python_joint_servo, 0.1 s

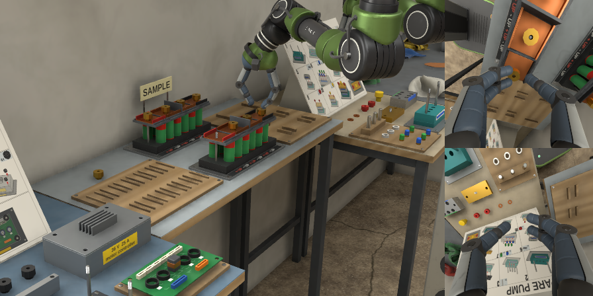R joints 29 -8 122 -40 -103 -112, 328 -439 1058, 0 1 -100, 35 94 1, 26, tips 0 -22 145, 12 21 146, -12 21 147. L joints -39 -3 102 -32 -74 -127, 430 6 975, 0 0 -100, 98 21 0, 20, tips 0 19 144, 12 -18 146, -12 -18 145. Torso joints 816. Base. Camera -234 1439 1463, 44 -82 -37, -88 -48 2
right.servo_j([0.511, -0.146, 2.124, -0.704, -1.795, -1.952])
right.gripper.move(0.026)
right.move_thumb(0.000, -0.022, 0.145)
right.move_index(0.012, 0.021, 0.146)
right.move_middle(-0.012, 0.021, 0.147)
left.servo_j([-0.689, -0.054, 1.786, -0.552, -1.295, -2.212])
left.gripper.move(0.020)
left.move_thumb(0.000, 0.019, 0.144)
left.move_index(0.012, -0.018, 0.146)
left.move_middle(-0.012, -0.018, 0.145)
torso.move(0.816)
base.move(0.000, 0.000, 0.000)

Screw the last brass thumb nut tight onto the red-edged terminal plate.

right.servo_j([0.510, -0.145, 2.124, -0.705, -1.796, -1.951])
right.move_thumb(0.000, -0.022, 0.146)
right.move_middle(-0.012, 0.021, 0.146)
left.servo_j([-0.552, -0.047, 1.806, -0.523, -1.288, -2.300])
left.gripper.move(0.025)
left.move_thumb(0.000, 0.022, 0.145)
left.move_index(0.012, -0.021, 0.147)
left.move_middle(-0.012, -0.022, 0.146)
base.move(0.000, 0.000, -0.001)
